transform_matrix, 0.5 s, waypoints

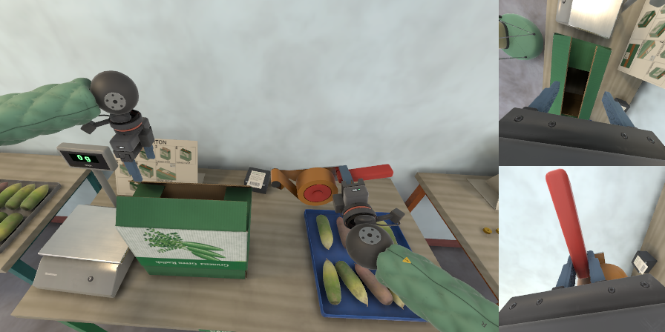R 837 -525 493, 100 -1 0, 0 -28 -96, 22. L 828 19 494, 0 0 -100, 100 0 0, 80. Base. Camera 389 -284 915, 74 3 -68, 6 -100 2
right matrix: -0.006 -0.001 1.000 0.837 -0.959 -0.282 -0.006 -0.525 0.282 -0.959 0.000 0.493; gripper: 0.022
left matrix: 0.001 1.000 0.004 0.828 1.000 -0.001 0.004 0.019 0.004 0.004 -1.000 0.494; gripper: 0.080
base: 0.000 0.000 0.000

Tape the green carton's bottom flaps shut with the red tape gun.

right matrix: 0.010 0.006 1.000 0.835 -0.914 -0.406 0.012 -0.525 0.406 -0.914 0.001 0.411; gripper: 0.000
left matrix: -0.013 1.000 0.003 0.817 1.000 0.013 0.005 0.063 0.005 0.003 -1.000 0.435
